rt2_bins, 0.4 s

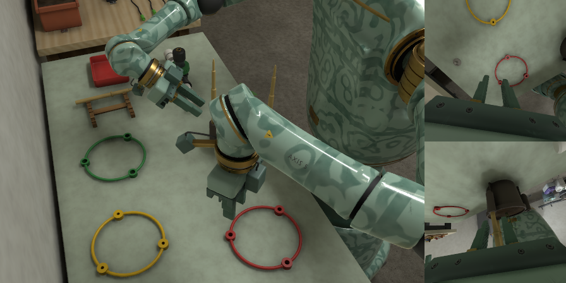R 447 -34 145, -74 27 -61, -34 -94 -1, 28. L 434 308 204, 0 0 -100, -65 -76 1, 28. Base. Camera 546 719 793, -12 -69 -71, -98 18 0

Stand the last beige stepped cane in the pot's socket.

0 179 77 113 102 58 158 191 128 128 128 128 128 128 190 128 128 128
